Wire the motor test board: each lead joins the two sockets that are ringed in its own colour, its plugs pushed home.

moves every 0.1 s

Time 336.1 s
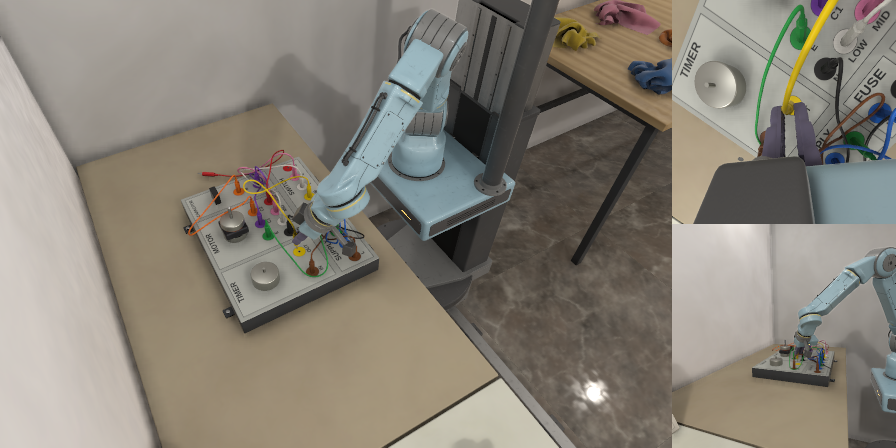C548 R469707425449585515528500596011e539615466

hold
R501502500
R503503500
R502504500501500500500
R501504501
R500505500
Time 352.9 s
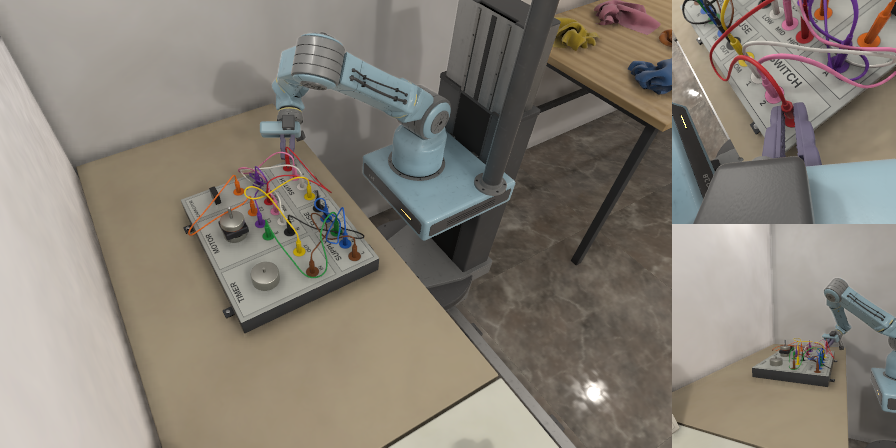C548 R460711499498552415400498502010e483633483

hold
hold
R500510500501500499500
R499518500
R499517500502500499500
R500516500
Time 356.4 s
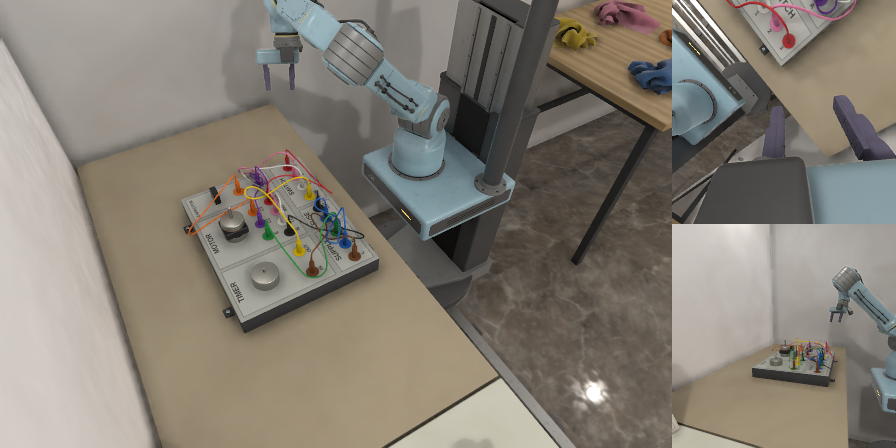C548 R462674526500592462400499496057e500625473

R500491518514499500500
R500495510509500500500
R500497505505499500500
hold
hold
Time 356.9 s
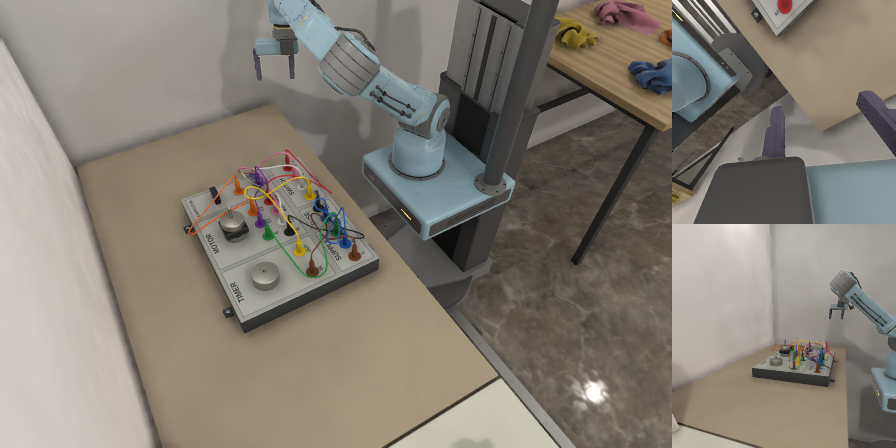C548 R462671531500597477400499494072e499628471

hold
hold
R500501500
hold
R500501500
hold
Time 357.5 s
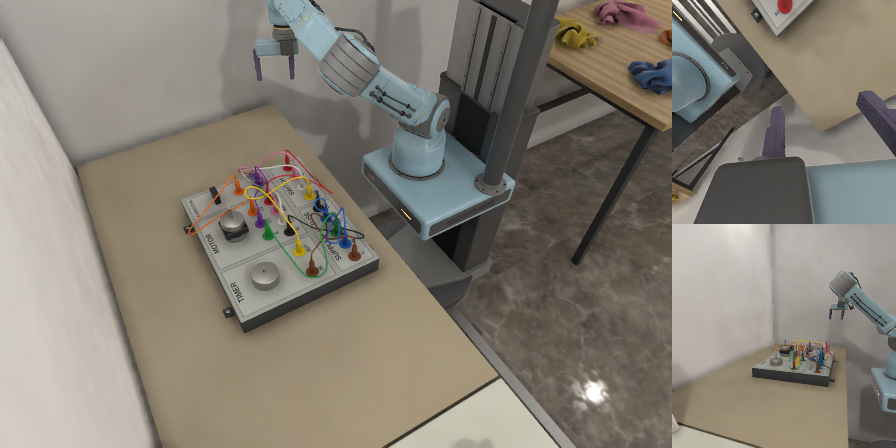C548 R462672531500597477400499494072e499628471

hold
hold
hold
hold
hold
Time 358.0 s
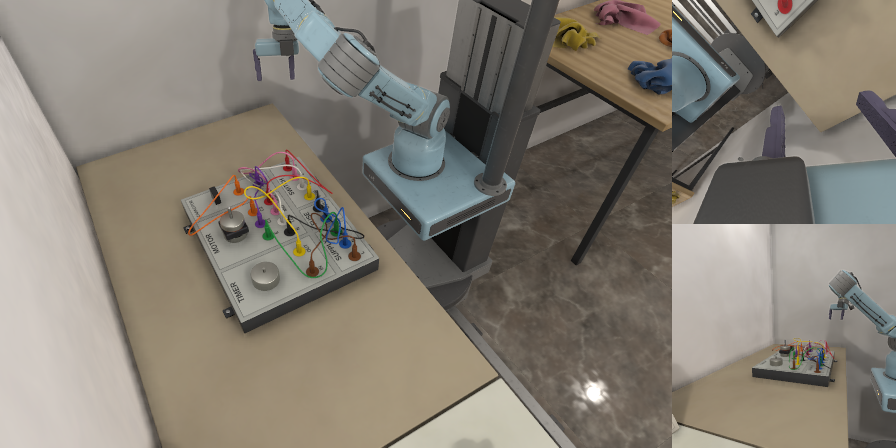C548 R462672531500597477400499494072e499628471

done
